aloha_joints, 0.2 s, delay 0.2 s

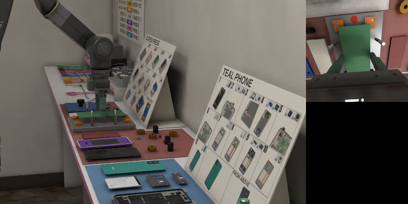R joints -13 36 95 0 49 14, 514 37 52, 0 0 -100, -1 -100 0, 74. Torso joints 354. Base. Camera 206 -1673 498, 27 93 -23, 96 -28 1
[-0.224, 0.625, 1.663, 0.004, 0.853, 0.236, 0.67, 0.354, 0.000, 0.000, 0.000]

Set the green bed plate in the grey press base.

[-0.223, 0.651, 1.669, 0.004, 0.821, 0.236, 0.58, 0.354, 0.000, 0.000, 0.000]
